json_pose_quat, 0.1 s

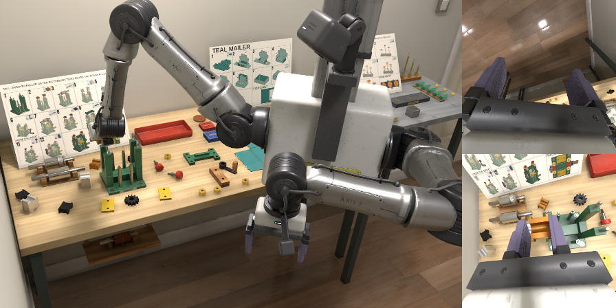R -89 -687 225, -64 -48 -60, -60 80 -1, 31. L 440 -87 359, 0 0 -100, 0 -100 0, 94. Base. Camera 1180 -94 1043, -83 -11 -54, -17 98 7
{"right": {"position": [-0.089, -0.687, 0.225], "rotation": [0.426, 0.280, -0.848, 0.144], "gripper": 0.031}, "left": {"position": [0.440, -0.087, 0.359], "rotation": [0.000, 1.000, 0.001, 0.000], "gripper": 0.094}, "base": [0.000, 0.000, 0.000]}

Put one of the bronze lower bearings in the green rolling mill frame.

{"right": {"position": [-0.106, -0.684, 0.208], "rotation": [0.431, 0.282, -0.845, 0.145], "gripper": 0.020}}
